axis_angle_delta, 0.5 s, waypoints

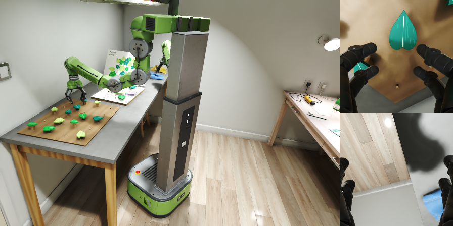R 410 -429 135, 0 1 -100, 97 24 0, 126, tips 18 -74 147, 18 74 147, -18 74 147, -18 -74 147. L 472 410 70, 0 -1 -100, 22 97 -1, 54, tips 18 35 146, 18 -35 147, -18 -35 146, -18 34 146. Base. Camera -816 1071 714, 53 -72 -45, -77 -63 10

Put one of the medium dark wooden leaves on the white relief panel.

right position: 0.0 0.0 0.0
left position: -0.3 1.2 -0.5; rotation: 0.56 -0.17 0.81 1.1; gripper: 5.4; thumb: 0.0 0.0 0.0; index: 0.0 0.0 0.0; middle: 0.0 0.0 0.0
base: 0.0 0.0 0.0
